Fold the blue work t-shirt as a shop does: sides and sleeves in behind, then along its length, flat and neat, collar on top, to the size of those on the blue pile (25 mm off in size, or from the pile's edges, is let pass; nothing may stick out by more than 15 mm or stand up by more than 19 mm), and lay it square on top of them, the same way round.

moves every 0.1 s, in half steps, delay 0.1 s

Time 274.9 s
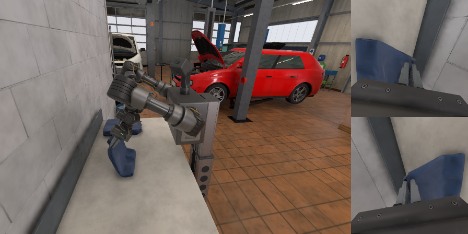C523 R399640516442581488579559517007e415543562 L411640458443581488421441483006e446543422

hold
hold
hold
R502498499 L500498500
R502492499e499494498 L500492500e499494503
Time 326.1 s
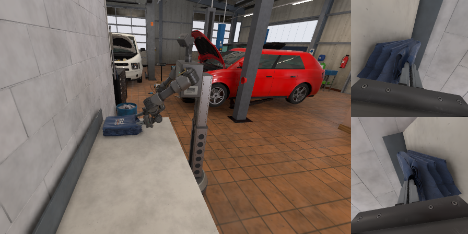C523 R402675652411525463525597506003e460622728 L413675603404526485475403495005e454609566

R510502502 L507500501
R512502503497500499500 L509502500
R512502503 L510504502
R513504505 L512504503
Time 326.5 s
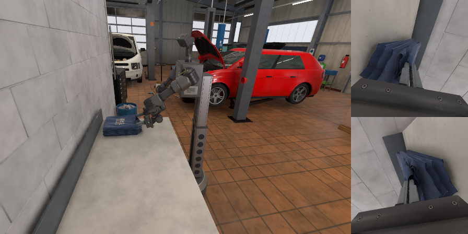C523 R404675653411525462525597505003e461622729 L414675603404526485475403495005e455610566

R512506503 L512506503
R512508503e513508505 L510510502
R510510502e518510505 L508510503
R508512503e519510506 L508510503
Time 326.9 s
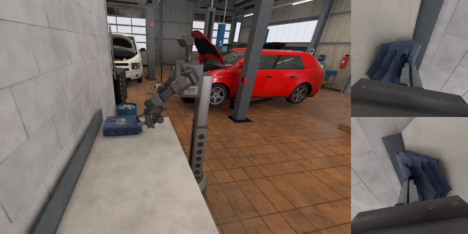C523 R406677653411525462525597505003e464624729 L416677604404526485475403495005e456612566

R504508503e512506503 L505508502
R503506501 L502506499
L502502499
hold
